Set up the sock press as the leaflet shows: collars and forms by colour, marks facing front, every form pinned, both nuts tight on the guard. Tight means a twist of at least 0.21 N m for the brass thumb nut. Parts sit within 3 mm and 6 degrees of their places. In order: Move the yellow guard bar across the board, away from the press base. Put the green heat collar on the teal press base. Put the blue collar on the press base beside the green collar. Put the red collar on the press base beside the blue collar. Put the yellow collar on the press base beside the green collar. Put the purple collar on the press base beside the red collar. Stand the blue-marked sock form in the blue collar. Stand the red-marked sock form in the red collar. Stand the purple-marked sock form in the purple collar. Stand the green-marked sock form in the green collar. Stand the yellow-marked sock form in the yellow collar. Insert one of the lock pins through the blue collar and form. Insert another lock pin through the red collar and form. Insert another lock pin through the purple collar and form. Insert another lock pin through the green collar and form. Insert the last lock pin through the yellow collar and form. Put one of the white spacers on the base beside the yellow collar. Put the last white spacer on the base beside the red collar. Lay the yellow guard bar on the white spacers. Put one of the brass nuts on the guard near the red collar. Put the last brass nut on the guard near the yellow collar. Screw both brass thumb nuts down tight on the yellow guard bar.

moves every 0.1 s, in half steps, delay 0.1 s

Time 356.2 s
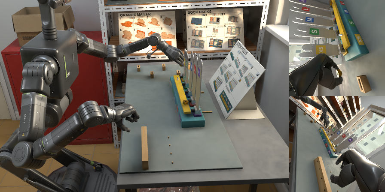C529 R485662490540589520556459572022t515521624i515573626m506543574r490540566l478539559e391671458 L552671661560573532452501588012t515473624i515435625m506456564r490458558l479459552e444660686

L471472369506492494500m500500499
L486486368506494492500
L497506380506496492500t500493498i501508498
L501524404504496493500t500497499i500505499m500500501
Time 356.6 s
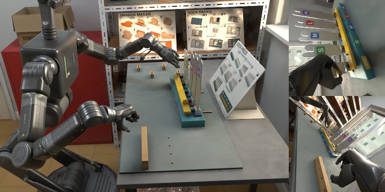C529 R485662489540589520556459572022t515521624i515573626m506543574r490540566l478539559e391671458 L545665639561570537449499586012t515472624i516435625m506455563r489457556l478458551e447663680

L501538441503498494500m500500502r500501502l500501501
L499542473l501501502
L499530496500500497500m500501502r500501502
L499514501
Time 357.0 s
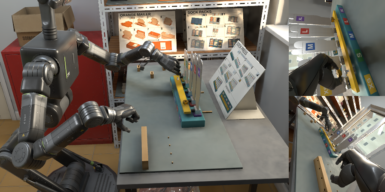C529 R485662489540589520556459572022t515521624i515573626m506543574r490540566l478539559e391671458 L545671626562567540447499585013t515474624i515435625m507455565r490458558l478459552e449669672

hold
L499498501
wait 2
L496498501
L496498501499500499500
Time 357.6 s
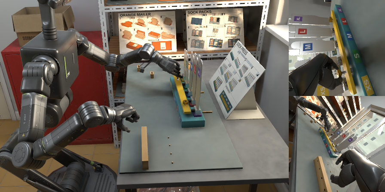C529 R485662489540589520556459572022t515521624i515573626m506543574r490540566l478539559e391671458 L545673626563567540447500585013t515474624i515435625m507456566r490458559l479459553e448670672

L496498501
L496498501
hold
hold
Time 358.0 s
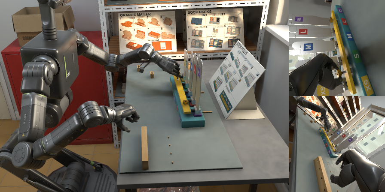C529 R485662489540589520556459572022t515521624i515573626m506543574r490540566l478539559e391671458 L545673626563567539447501585013t515474624i515435625m507456566r490458559l479459553e448670672

hold
L500500503
hold
L500500503
L499502501
L499504501
L499508501
